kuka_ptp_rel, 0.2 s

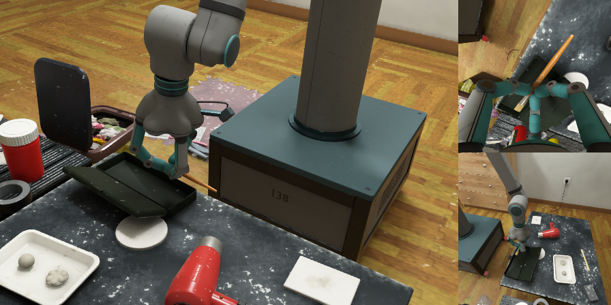R joints 2 66 46 42 -10 26 6, 571 -105 72, 0 -8 -100, 100 3 0, 7, tips 0 -18 161, 9 6 162, -9 6 162. Camera 1158 397 622, -71 -44 -55, -55 84 4

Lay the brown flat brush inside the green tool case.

PTP_REL {A1 3.98, A2 3.21, A3 -2.11, A4 -2.17, A5 -1.82, A6 0.77, A7 -2.03}
GRIP(0.0)
